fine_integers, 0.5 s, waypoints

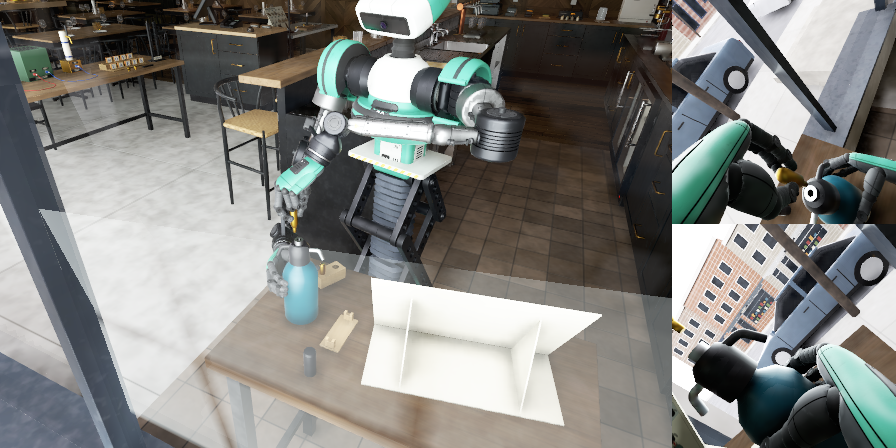R 520 78 125, 10 99 0, 99 -10 0, 86, tips 16 -9 124, 21 92 126, 4 92 126, -13 91 122, -28 91 109. L 524 73 307, -2 1 -100, -94 35 2, 10, tips 15 -33 124, 24 -58 126, 6 -58 125, -10 -43 56, -22 -42 51. Base. Camera 1124 704 802, -66 -55 -52, -65 76 2
52036,7755,12542,-12843,-11614,-12849,8619,1571,-922,12399,2059,9152,12575,386,9242,12589,-1332,9105,12168,-2791,9058,10879,52375,7294,30712,17785,-25741,-239,989,1492,-3317,12383,2375,-5815,12571,572,-5796,12490,-1012,-4338,5564,-2183,-4161,5058,0,0,0

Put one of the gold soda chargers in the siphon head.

51991,7776,12565,-12872,-11597,-12813,7058,1754,38,12686,2046,8427,12620,388,9083,12587,-1266,8718,12187,-2790,9046,10891,51766,8177,29548,17829,-25766,164,0,1599,-4482,12008,2226,-5087,12333,553,-5372,12291,-1024,-4365,5541,-2145,-4160,5061,3,13,1
